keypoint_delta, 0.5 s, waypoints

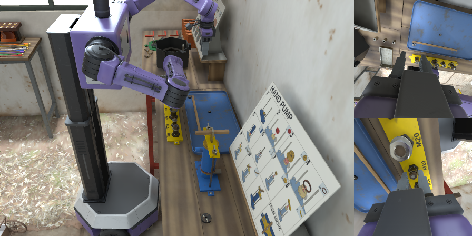R -3 875 1245, 0 100 0, -100 0 5, 26. L 149 660 1384, 0 100 0, 9 0 -100, 36. Base. Camera 931, 1 62 79, 100 -2 0

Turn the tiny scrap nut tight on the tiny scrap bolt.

R500500500474500498527500503 L500500500500500500501500500 B500500500
